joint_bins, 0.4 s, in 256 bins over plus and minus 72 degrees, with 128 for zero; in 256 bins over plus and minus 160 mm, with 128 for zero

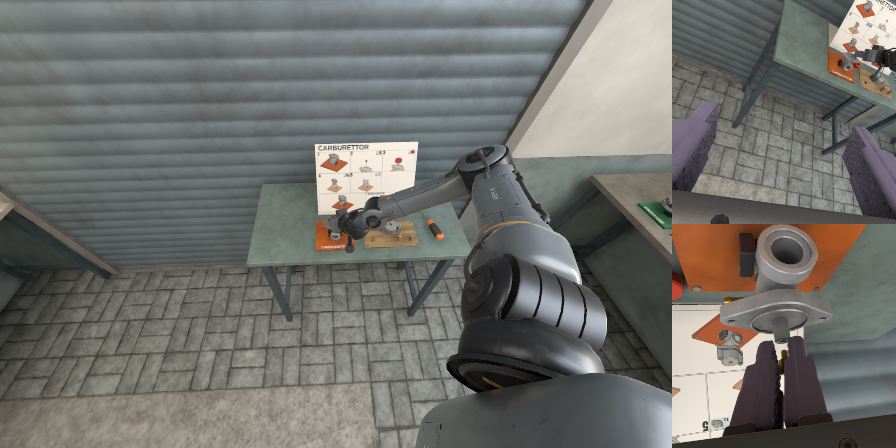R joints 9 82 -51 99 -9 -45 119, 440 -613 120, 53 -49 -69, 68 74 0, 9. L joints 75 65 -53 97 -66 33 -100, 546 244 499, 24 -82 -53, -85 -44 30, 94. Torso joints 616. Base. Head -65 52. Camera 191 -68 862, 26 -56 -79, -91 -42 0

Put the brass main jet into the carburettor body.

134 127 120 126 130 129 127 17 128 128 128 128 128 128 128 255 128 128 128 128 128 128
